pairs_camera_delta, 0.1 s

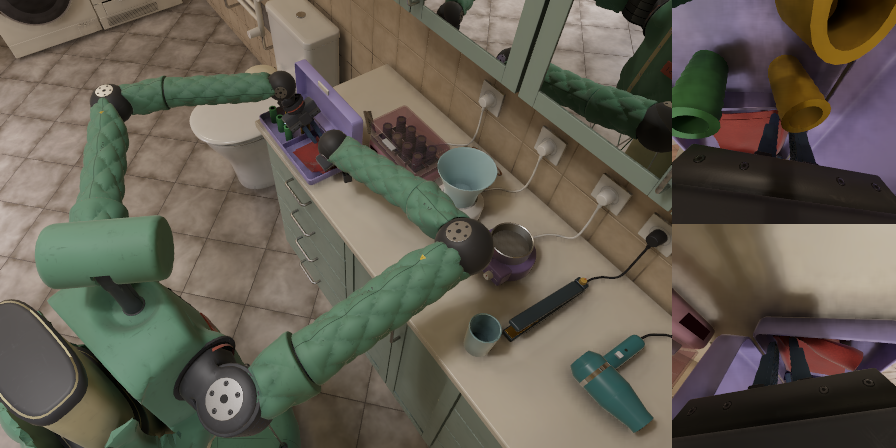R 0 -203 1546, 2 4 100, -79 62 0, 16. L -63 -281 1606, 48 63 61, 79 -61 0, 15. Base. Camera 1990, -3 -58 -81

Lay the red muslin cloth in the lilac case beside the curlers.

R: position x=+0 y=+0 z=-1 rotation rx=+0.0 ry=+0.1 rz=+0.0 grip=+1 | L: position x=-1 y=+0 z=-2 rotation rx=+0.1 ry=+0.0 rz=-0.1 | base forward=+0 left=+0 turn_left=+0.0
